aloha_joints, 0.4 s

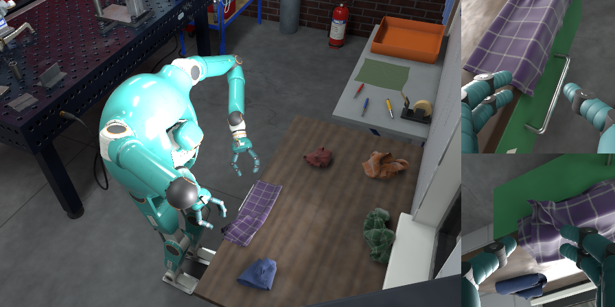R joints 95 41 -126 142 22 -81 72, 317 -148 823, 54 0 -84, 31 93 20, 47, tips 0 -33 146, 12 31 146, -12 32 147. L joints 21 72 -58 133 -163 25 -82, 323 143 812, 48 -62 -63, -88 -33 -35, 56, tips 0 37 146, 12 -36 147, -12 -36 147. Torso joints 486. Base. Camera 806 -933 2078, -33 63 -70, 91 42 -4
[0.358, 1.254, -1.010, 2.317, -2.842, 0.444, -1.427, 0.44, 0.000, 0.037, 0.146, 0.012, -0.036, 0.147, -0.012, -0.036, 0.147, 1.650, 0.722, -2.195, 2.478, 0.391, -1.414, 1.260, 0.37, 0.000, -0.033, 0.146, 0.012, 0.031, 0.146, -0.012, 0.032, 0.147, 0.486, 0.000, 0.000, 0.000]

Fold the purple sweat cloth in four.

[0.175, 1.118, -0.842, 2.264, -2.842, 0.458, -1.875, 0.44, 0.000, 0.037, 0.146, 0.012, -0.036, 0.147, -0.012, -0.036, 0.147, 1.623, 0.643, -2.243, 2.451, 0.325, -1.493, 1.232, 0.38, 0.000, -0.033, 0.146, 0.012, 0.032, 0.146, -0.012, 0.032, 0.147, 0.487, 0.000, 0.000, 0.000]
